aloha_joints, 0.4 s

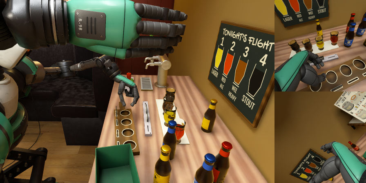R joints 50 98 23 129 72 -62 140, 497 -276 488, 79 61 -4, 61 -79 -6, 96, tips 15 -12 123, 21 106 124, 4 106 125, -13 107 122, -28 104 102. L joints 82 51 -52 116 70 -70 55, 562 72 98, -11 -42 -90, -98 21 2, 21, tips 15 -29 124, 24 -65 125, 6 -64 125, -10 -40 66, -21 -39 59. Torso joints 98. Base. Camera 375 -580 509, 29 84 -46, 95 -32 3
[1.437, 0.884, -0.913, 2.020, 1.217, -1.221, 0.952, 0.22, 0.015, -0.029, 0.124, 0.024, -0.065, 0.125, 0.006, -0.064, 0.125, -0.010, -0.040, 0.066, -0.021, -0.039, 0.059, 0.869, 1.711, 0.407, 2.255, 1.257, -1.078, 2.450, 1.00, 0.015, -0.012, 0.123, 0.021, 0.106, 0.124, 0.004, 0.106, 0.125, -0.013, 0.107, 0.122, -0.028, 0.104, 0.102, 0.098, 0.000, 0.000, 0.000]

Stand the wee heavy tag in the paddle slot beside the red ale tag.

[1.482, 0.748, -0.904, 1.627, 1.334, -1.182, 0.564, 0.22, 0.015, -0.028, 0.124, 0.024, -0.065, 0.125, 0.006, -0.065, 0.125, -0.010, -0.040, 0.066, -0.021, -0.039, 0.058, 0.869, 1.712, 0.407, 2.254, 1.257, -1.077, 2.449, 1.00, 0.015, -0.012, 0.123, 0.021, 0.106, 0.124, 0.004, 0.106, 0.125, -0.013, 0.107, 0.122, -0.028, 0.104, 0.102, 0.098, 0.000, 0.000, 0.000]
